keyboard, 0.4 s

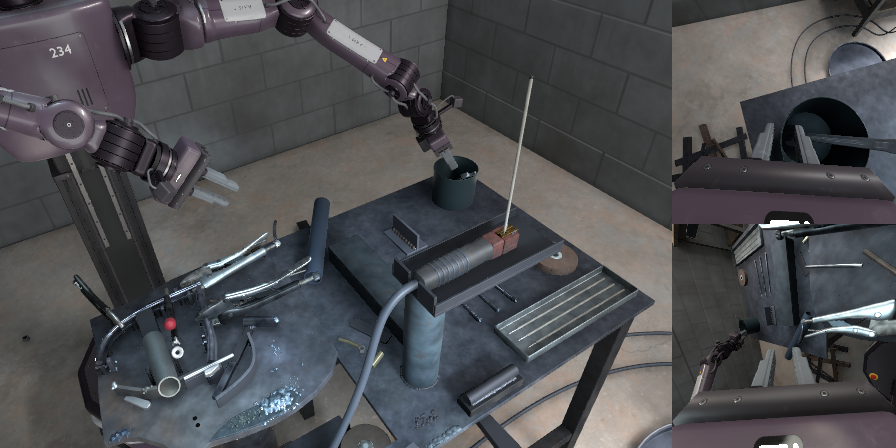R -228 551 773, 63 70 33, -62 71 -33, 24. L 263 770 1181, 49 87 7, 15 0 -99, 28. Camera 1597, -3 63 77, 100 5 0

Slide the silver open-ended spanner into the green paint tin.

L> a1 r59 w1
